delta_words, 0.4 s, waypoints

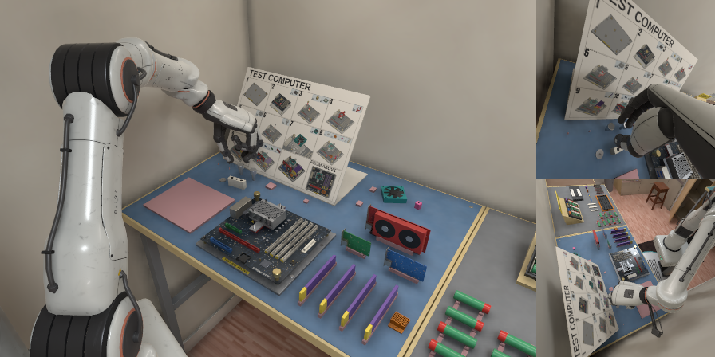R -110 586 996, -1 100 0, 96 1 29, 24, tips 22 44 177, 34 89 178, 9 89 178, -14 57 93, -30 55 84. Base. Camera 667, -2 56 83, 100 4 0

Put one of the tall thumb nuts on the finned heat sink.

R right 5 down 1 away 3 cw 1 open 1t500501500i500500500m500500500r500500500l500500500
